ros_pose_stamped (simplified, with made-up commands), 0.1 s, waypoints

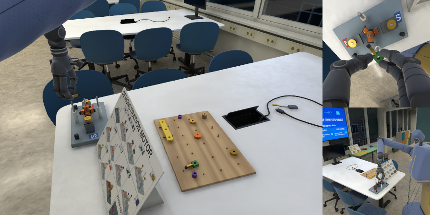R 619 51 176, -3 0 -100, -93 -38 3, 13, tips 0 -19 175, 15 18 177, -15 17 178. Base. Camera 123 -710 650, 71 42 -56, 51 -86 -1
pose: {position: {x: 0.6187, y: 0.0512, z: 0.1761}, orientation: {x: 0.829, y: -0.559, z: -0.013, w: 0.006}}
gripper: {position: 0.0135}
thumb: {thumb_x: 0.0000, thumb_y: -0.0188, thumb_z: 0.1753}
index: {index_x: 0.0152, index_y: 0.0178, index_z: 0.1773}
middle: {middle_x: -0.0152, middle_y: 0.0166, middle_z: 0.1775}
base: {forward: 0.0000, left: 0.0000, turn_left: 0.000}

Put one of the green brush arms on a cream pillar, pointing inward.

pose: {position: {x: 0.6177, y: 0.0500, z: 0.1685}, orientation: {x: 0.826, y: -0.563, z: -0.013, w: 0.005}}
gripper: {position: 0.0000}
thumb: {thumb_x: 0.0000, thumb_y: -0.0028, thumb_z: 0.1689}
index: {index_x: 0.0152, index_y: 0.0048, index_z: 0.1726}
middle: {middle_x: -0.0152, middle_y: 0.0038, middle_z: 0.1731}
base: {forward: 0.0003, left: 0.0000, turn_left: 0.001}
